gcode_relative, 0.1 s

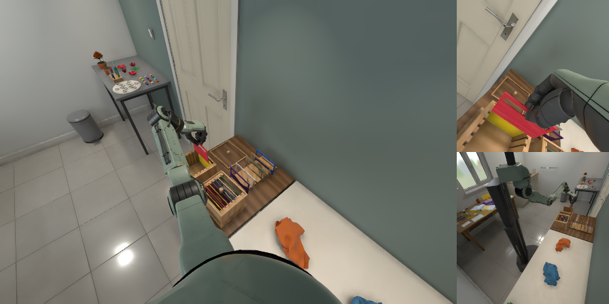R 695 359 246, 3 -13 -99, 83 -55 9, 0, tips 19 48 149, 30 65 150, 8 65 150, -14 52 68. Base. Head 17 47. Camera 106 23 889, 65 19 -74, 29 -96 0

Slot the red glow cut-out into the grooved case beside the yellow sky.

G91 G1 X0.1 Y0.0 Z-3.0 A0.0 B0.0 C1.0 S0.0
